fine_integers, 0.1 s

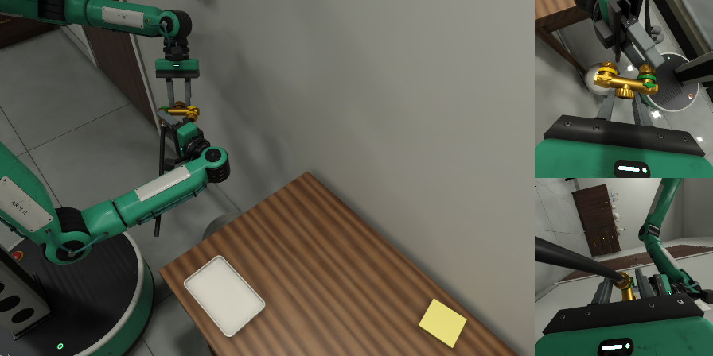R 476 -146 123, -11 99 4, 3 -4 100, 41. L 548 -113 124, -33 -39 -86, -79 61 3, 33. Camera 183 -947 891, 39 48 -78, 77 -63 0
47560,-14617,12316,944,-21056,-21973,4142,54769,-11299,12356,11687,-23599,2841,3285

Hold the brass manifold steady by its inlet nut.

47504,-14523,12298,2695,-23278,-21082,4141,54770,-11242,12445,11663,-23556,2875,1743
